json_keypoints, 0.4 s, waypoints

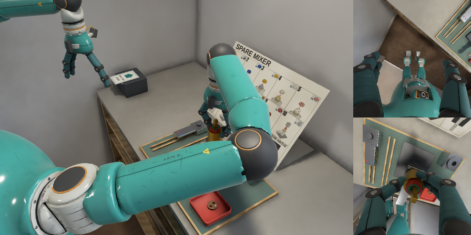R 515 -355 160, 1 0 -100, -18 -98 0, 26, tips 0 -22 144, 12 16 144, -12 28 146. L 437 48 281, 0 0 -100, 0 -100 0, 126, tips 0 75 145, 12 -74 147, -12 -74 147. Base. Camera -107 -548 714, 69 37 -62, 45 -89 -3
{"right": {"points": [513.6, -354.5, 280.2, 518.8, -332.0, 160.2, 510.4, -377.5, 160.3], "thumb": [0.0, -21.6, 144.0], "index": [11.5, 15.9, 144.5], "middle": [-11.5, 27.7, 146.4]}, "left": {"points": [437.6, 48.4, 400.9, 437.5, -24.7, 281.0, 437.4, 121.4, 280.9], "thumb": [0.0, 75.1, 145.4], "index": [11.5, -74.0, 146.6], "middle": [-11.5, -74.0, 146.6]}, "base": [0.0, 0.0, 0.000]}

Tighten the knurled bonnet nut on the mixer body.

{"right": {"points": [509.2, -353.0, 280.1, 513.7, -327.2, 160.0, 504.0, -379.2, 160.1], "thumb": [0.0, -25.8, 144.5], "index": [11.5, 19.5, 145.3], "middle": [-11.5, 31.2, 146.7]}, "left": {"points": [436.2, 48.9, 401.5, 436.2, -24.3, 281.5, 436.1, 121.8, 281.4]}, "base": [-0.1, 0.1, 0.000]}
